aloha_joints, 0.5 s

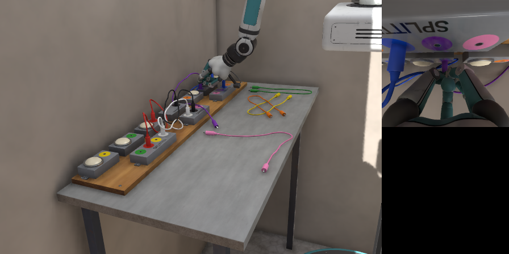R joints 30 64 100 -35 -35 -24, 666 -259 66, 75 -6 -66, 57 55 61, 20, tips 0 20 115, -4 5 130, -1 13 144, 15 -15 89, -15 3 145. Torso joints 884. Base. Camera 79 1074 473, 41 -83 -38, -91 -42 -5
[0.531, 1.119, 1.744, -0.610, -0.615, -0.425, 0.13, 0.000, 0.020, 0.115, -0.004, 0.005, 0.130, -0.001, 0.013, 0.144, 0.015, -0.015, 0.089, -0.015, 0.003, 0.145, 0.884, 0.000, 0.000, 0.000]

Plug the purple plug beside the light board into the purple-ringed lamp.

[0.528, 1.104, 1.745, -0.624, -0.593, -0.404, 0.14, 0.000, 0.024, 0.109, -0.014, 0.005, 0.123, 0.005, 0.015, 0.144, 0.012, -0.017, 0.093, -0.018, -0.002, 0.144, 0.884, 0.000, 0.000, 0.000]
